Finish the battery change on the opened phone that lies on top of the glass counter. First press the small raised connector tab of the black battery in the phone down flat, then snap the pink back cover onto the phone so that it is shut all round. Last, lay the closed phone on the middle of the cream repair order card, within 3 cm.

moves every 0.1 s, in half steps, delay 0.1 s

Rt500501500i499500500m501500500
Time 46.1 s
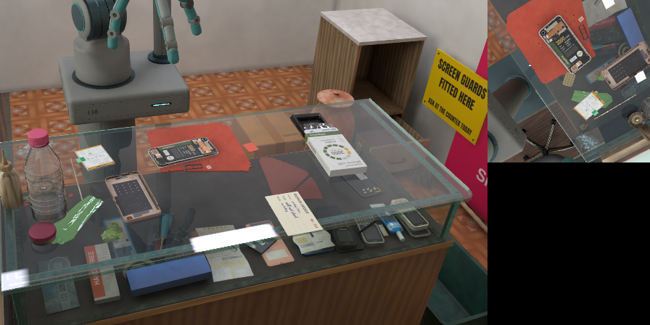C534 R466616529514599490436501423184t500394679i591553679m409553679e404549629

R503506501498494501500t500512500i490494500m510494500
R507514503496484500500
R511526507490474499500t500511499i491495499m509495499
R514536508488466500500t500507499i491495499m509495499
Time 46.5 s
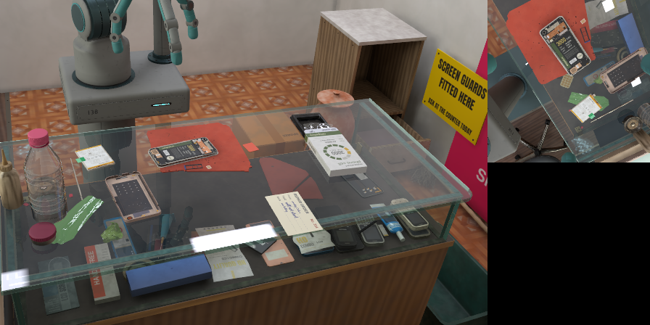C534 R467618529514598489443499418169t500406679i582547679m418547679e404549629

R517538508487462501500t500506500i490494500m510495500
R520540509486462500500t500506500i490494500m510494500
R520540509484462501500t500506500i490494500m510494500
R518540510485462502500t500507500i496498500m504497500
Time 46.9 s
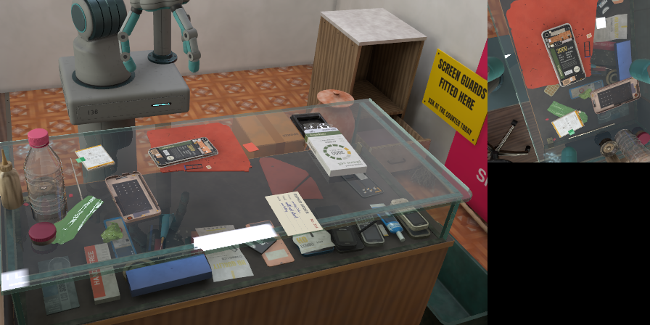C534 R471627531518597483469489406147t500414679i571541679m429541679e400550631

R518540510485462502500t500507500i496497500m504497500
R517540508485462502500t500508500m503498500
R517540508484462505500t500501500i493496500m507496500
R517540508484462505500t500512501i478487499m522487499
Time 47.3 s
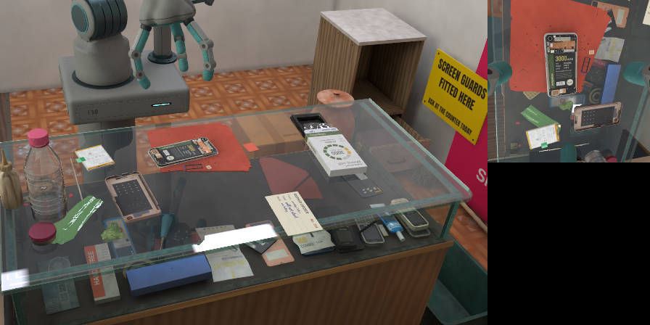C534 R475636532521595478498477403133t500423679i566538679m435538679e397551632

R518538510483462503500t500501500i498499500m501499500
R518540510482464504500t500502500i505503500m495503500
R518540510483464506500
R518540510483462506500
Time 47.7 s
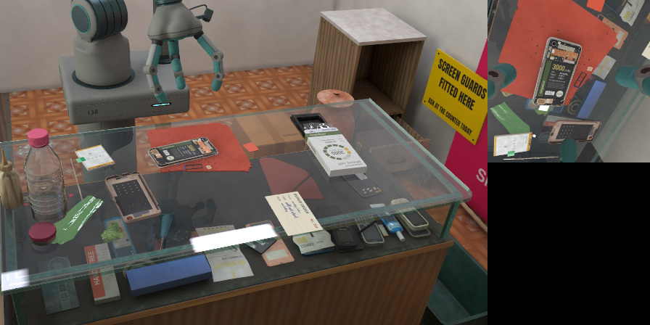C534 R480645534524593472528466410124t500425679i561535679m439535679e394553632

R517538508484466508500
R516532507485470507500
R511526507489476505500
R508518505492484503500
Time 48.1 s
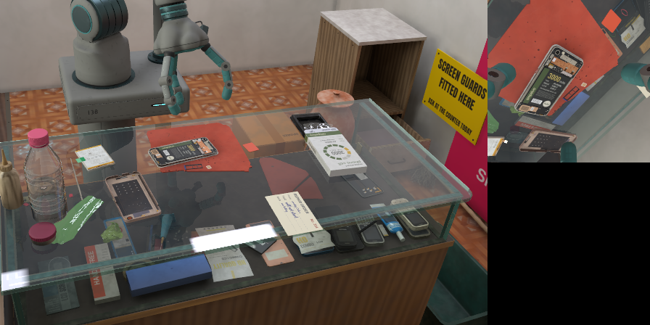C534 R483653536526591467551458425129t500425679i564537679m436537679e393553630

R504510502496490500500
R503502501497496499500
R500500500
hold
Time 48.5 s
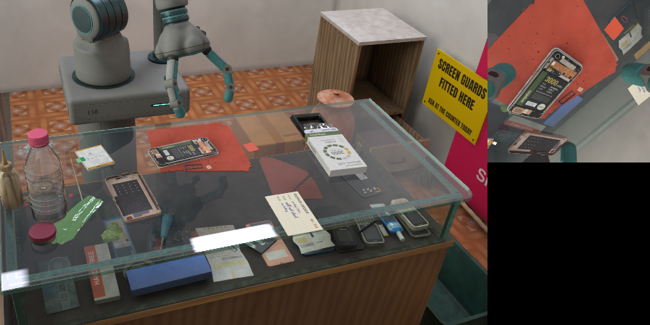C534 R484655536527590466556456430129t500425679i564537679m436537679e393554630

hold
R505502492499500498500
R514504477495500496500
R522506460490500492500
R531508448486498490500
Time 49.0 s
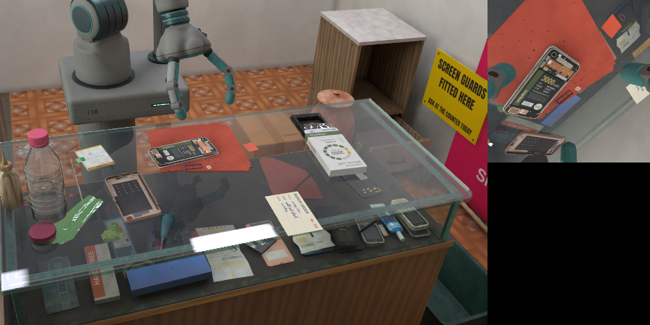C534 R486656534529589464555454430129t500425679i564537679m436537679e395553629

R532522449486498490500
R526538458488500491500
R515538474491500494500
R505526490
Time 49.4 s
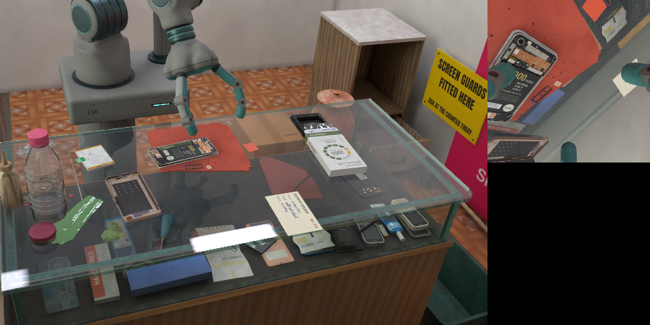C534 R493661523535583457553445435129t500425679i565537679m436537679e404552624

R501514497
R498510501
R498506501
R500506500
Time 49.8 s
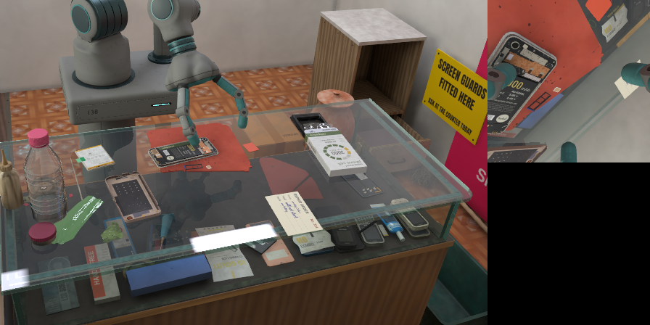C534 R493665522536582456552443436129t500426679i565537679m436537679e406552622

R500508500
Rt500498500
Rt500497500
R499506498499500498500t500496500
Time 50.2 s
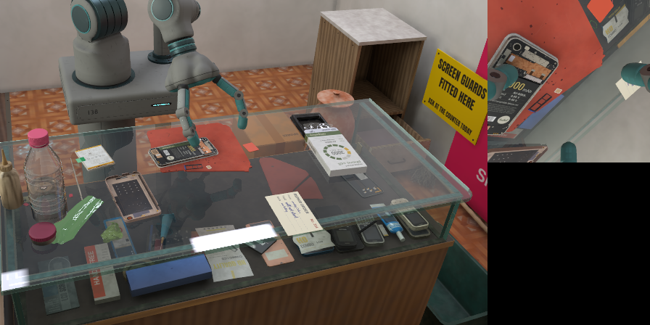C534 R493665522536582456552443436127t500428679i565537679m436537679e406552622

Rt500495500
hold
Rt500495500
Rt500494500
Rt500496500i499500500m501500500
R496488498t500509500i489494500m511494500
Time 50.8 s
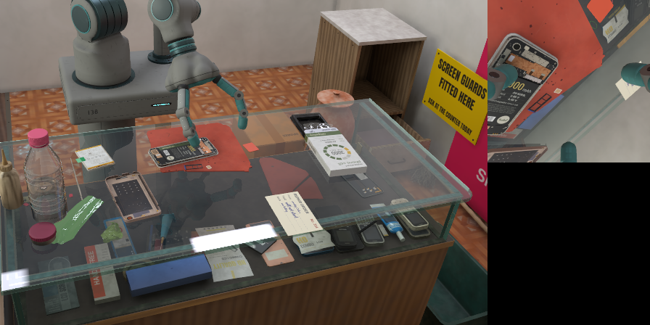C534 R494665522536583456552444436128t500427679i565537679m436537679e406552622

R491462494t500510500
R488456484498494501500
R483474480501484509500
R482488478503476512500t500503500i495497500m505497500
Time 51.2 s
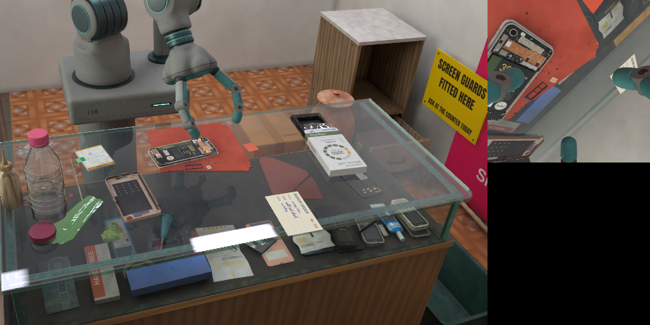C534 R492659520536582456554443438107t500436679i555532679m445532679e405551624

R483490476503474512500t500501500i499500500m501500500
R478496471505470516500
R472502466504466518500m498501500
R469504461504462518500
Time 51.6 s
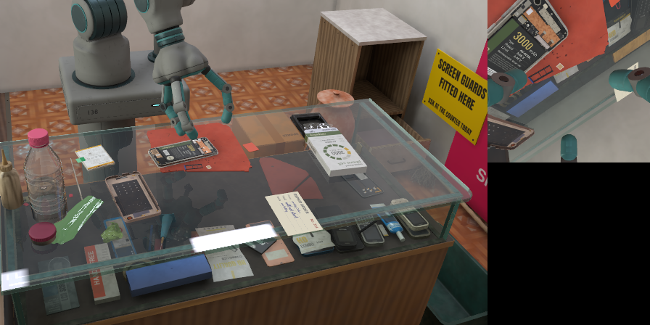C534 R487658515536587466571451449102t500438679i552531679m448530679e410549620

R462506453505456523500i501500500
R456508447504452526500
R455510446504450526500
R457510446507450526500
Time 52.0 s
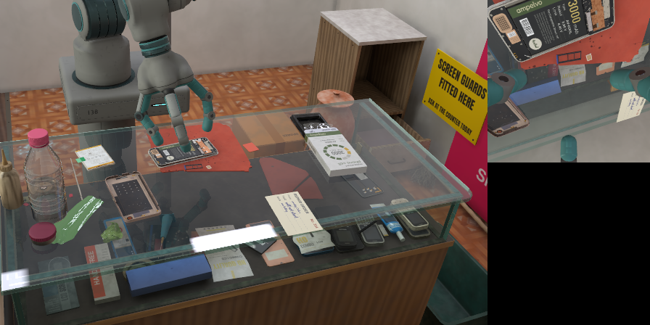C534 R478659505530593480590465475104t500438679i553531679m447531679e419549609

R457510446505450527500
R456510447504450526500
R458510448504450526500
R461512451504452526500
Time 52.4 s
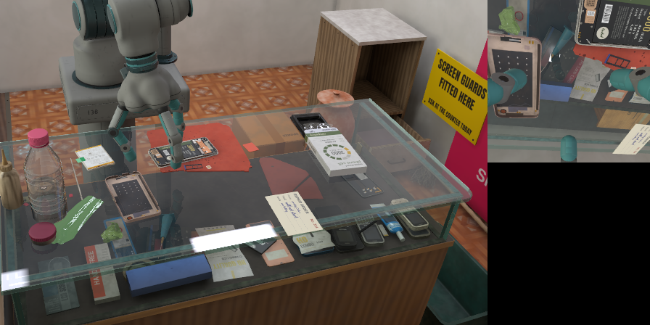C534 R468662494517598494598484512104t500438679i553531679m447531679e427552593

R469516461504460521500
R475522471503470517500
R484528482499482510500
R491532489
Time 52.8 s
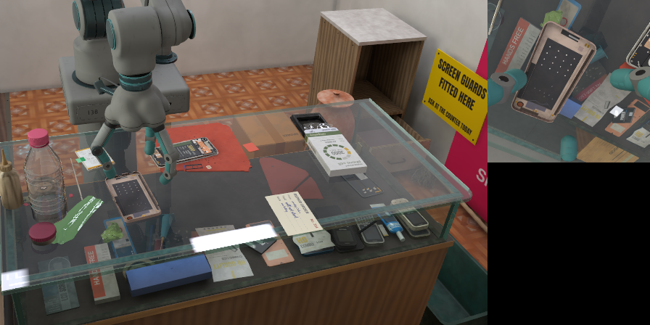C534 R460666485501600501591498542104t500438679i553531679m447531679e432557581

R497520495
R500506500500502500500
hold
hold
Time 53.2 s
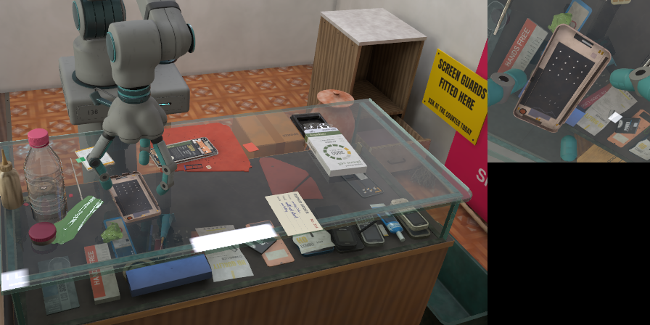C534 R459670484500600500590500544104t500438679i553531679m447531679e432558579

R501518502
R501534502
R501532502
R500516500
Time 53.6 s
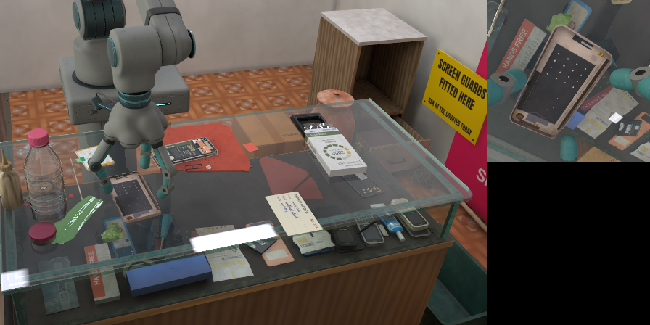C534 R459674484500600500590500544104t500438679i553531679m447531679e433559578

R500510500
hold
hold
R500500500
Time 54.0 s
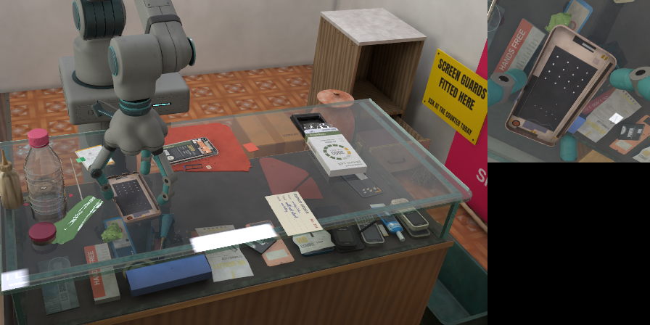C534 R459677484500600500590500544104t500438679i553531679m447531679e434559577

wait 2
Rt500506500i497498500m503498500
hold
Rt500506500m503498500
Rt500506500
Rt500506500
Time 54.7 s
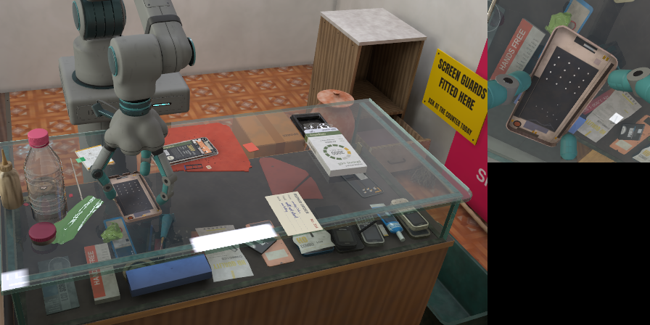C534 R459677484500600500590500544097t500443679i551529679m449529679e434559577

hold
Rt500505501i499499500
Ri498499500m501499500
Rt500504501i497498500m502499500
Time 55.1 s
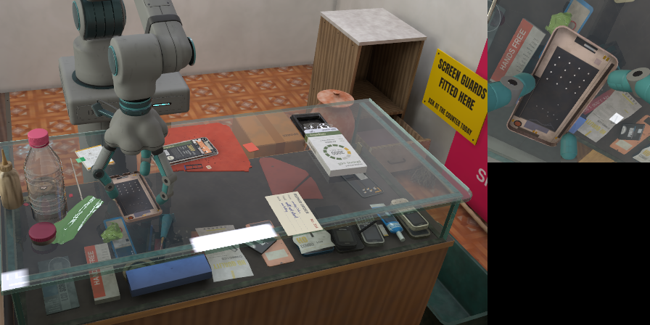C534 R459677484500600500590500544093t500448679i551529679m449529679e434559577

Rt500506500m502498500
Rt500508499i497498500m503498500
Rt500510498i498497500
R498502501i499497499m502497499
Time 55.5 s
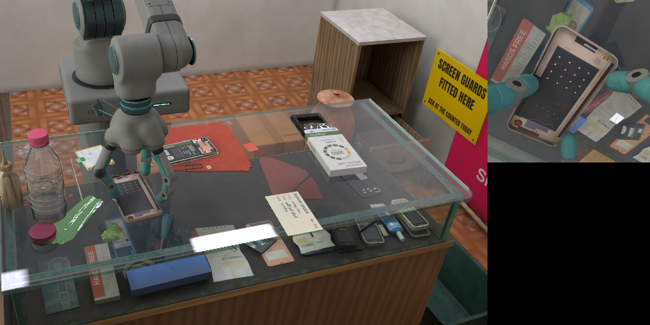C534 R459676484500600500590500544089t500451680i549529679m450529679e434559577

R498494501i500496499m501496499
R502484503502502499500
R506462510500510500500
R513446520500520500500
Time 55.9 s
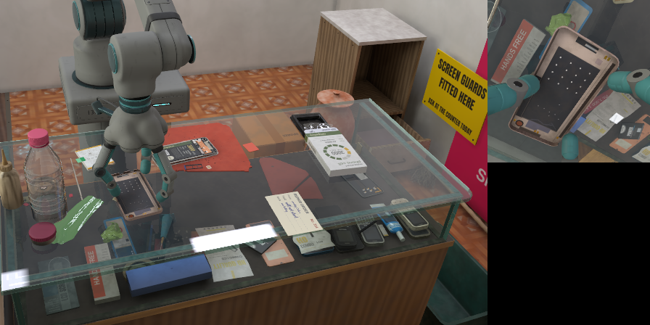C534 R459675484500600500590500544089t500453680i550530679m451531679e433559578

R519458531500536500500
R524482539500550500500
R527496544500554500500
R528498546502556499500
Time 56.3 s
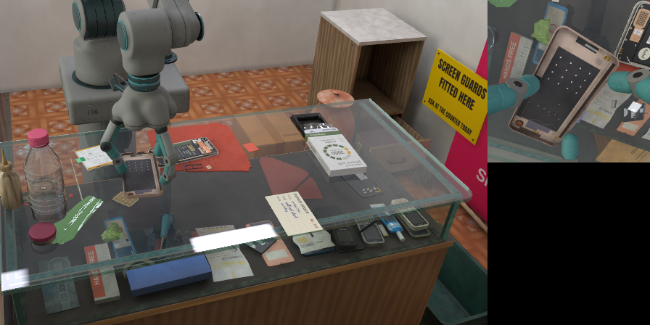C534 R463667491500600500598500518089t500453680i550530679m451531679e432555585

R528500546502556499500
R528500546500556500500
R527500547500556500500
R527500547502556499500
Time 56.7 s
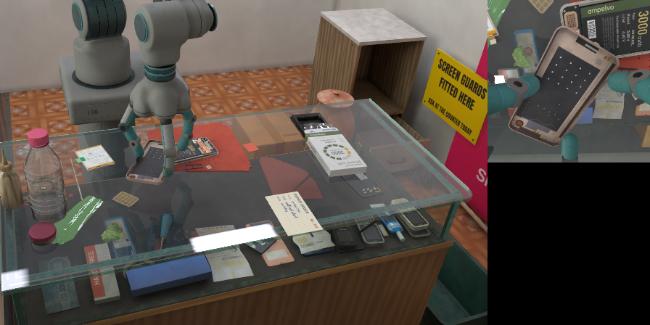C534 R470667501500600499597500474089t500453680i550530679m451531679e431553592

R529500548502556499500
R529498548502556499500
R526500545502556499500
R525504541500554500500
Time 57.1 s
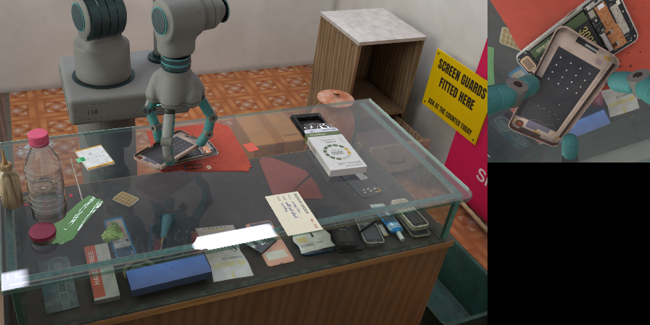C534 R476667512500600500576500436089t500453680i550530679m451531679e429552598

R522508536500546500500
R518514529502536499500
R511524517502520499500
R505528509
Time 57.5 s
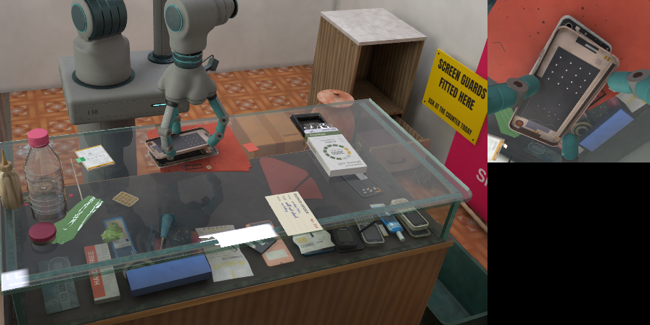C534 R481669520500600500549500413089t500453680i550530679m451531679e429551601

R500522504
R500514500
R500508500
hold
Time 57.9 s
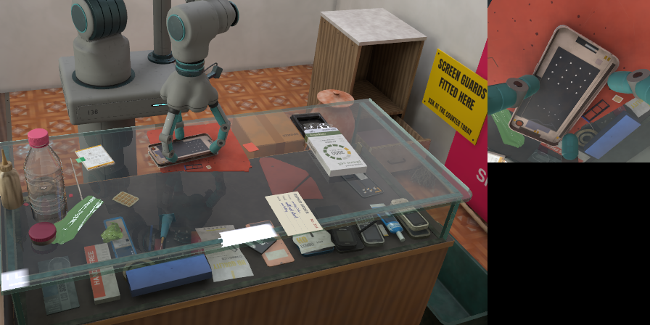C534 R482674521500600500547500411089t500453680i550530679m451531679e430552599

hold
R500500500
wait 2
Rt500504499i500499500m500499500
Rt500500499i500501500m500500501
Rt500498500i502501500m498501500
Rt500495500i504502500m496502500
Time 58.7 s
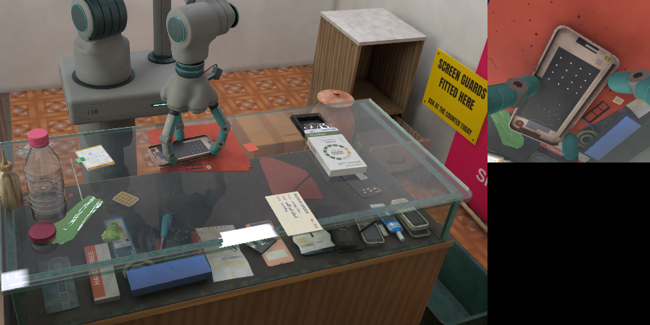C534 R482674521500600500547500412090t500453679i549531679m450531679e430552599

Rt500486500i506503500m494503499
Rt500486500i503500500m497500500
Rt500488499i499498500m501498500
Rt500497499m503497500
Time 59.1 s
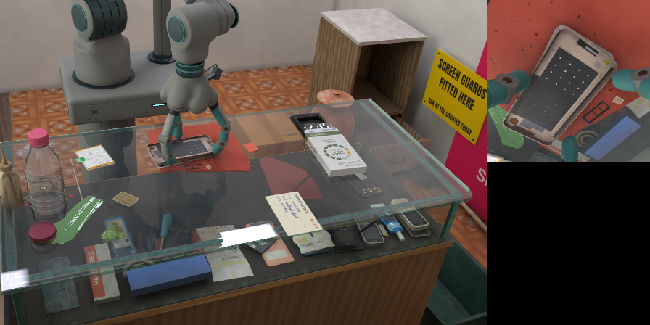C534 R482674521500600500547500412105t500440679i554533679m446533679e430552599

R500498500t500501500i498498500
R500496500t500503500
R500492500m500499500
R500488500
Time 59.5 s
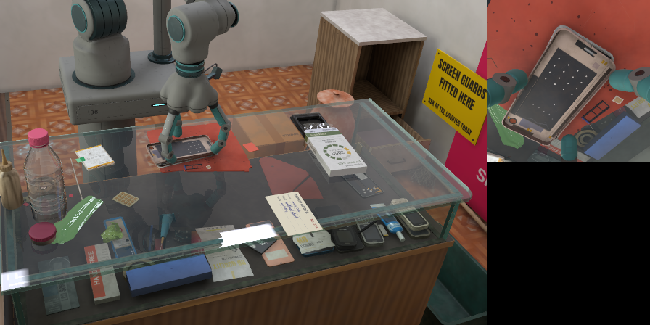C534 R482674521500600500547500412101t500439679i552530679m448530679e430552599

R510488508500490500500
R529492524500470500500
R541496536500456500500
R545498538500454500500
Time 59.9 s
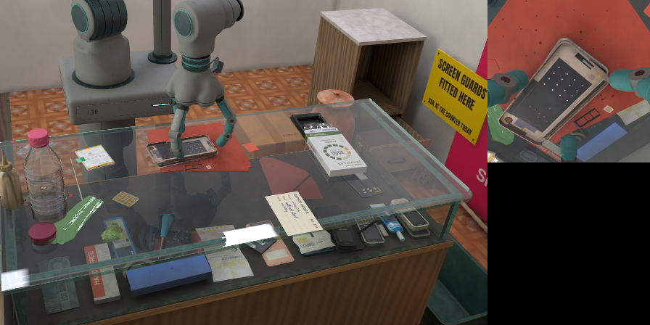C534 R486672525500600500560500420101t500440679i552530679m448530679e430551601

R543498535500458500500
R538498531502462499500
R529498524502470499500
R519502516500480500500
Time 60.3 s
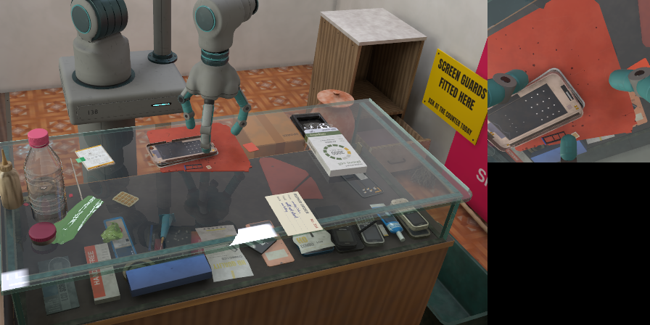C534 R494671531500600500580500440101t500440679i552530679m448530679e431551602

R510504508500490500500
R504502502502496499500
hold
R500500500
